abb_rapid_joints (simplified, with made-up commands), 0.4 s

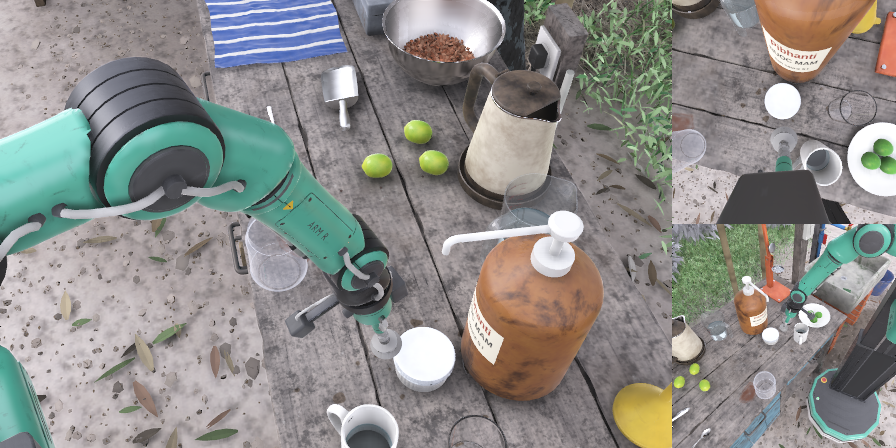R joints 89 44 32 77 0 14 1, 68 -513 152, 0 -24 -97, -100 -1 0, 40. Torso joints 941. Camera -313 -205 1039, 53 -32 -79, -51 -86 0
MoveAbsJ [89.0,43.9,31.5,77.1,-0.4,13.7,0.8], v10, fine, tool0;
g_MoveTo 40.0;
Set_torso [941.4];

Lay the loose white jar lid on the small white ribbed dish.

Stop;
